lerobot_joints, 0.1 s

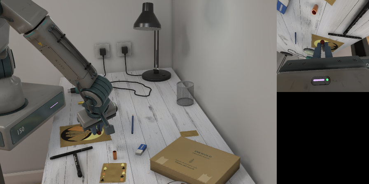R joints 46 45 41 122 -5 45 33, 400 20 86, -31 46 -83, -63 -76 -19, 11. Torso joints 426. Camera 884 -868 634, -32 86 -39, 94 33 -5
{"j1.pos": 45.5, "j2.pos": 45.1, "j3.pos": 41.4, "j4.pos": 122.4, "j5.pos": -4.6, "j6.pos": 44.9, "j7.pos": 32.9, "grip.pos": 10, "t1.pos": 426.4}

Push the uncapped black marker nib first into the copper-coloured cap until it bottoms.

{"j1.pos": 48.6, "j2.pos": 41.7, "j3.pos": 45.7, "j4.pos": 124.4, "j5.pos": -7.9, "j6.pos": 42.6, "j7.pos": 24.5, "grip.pos": 0, "t1.pos": 426.4}
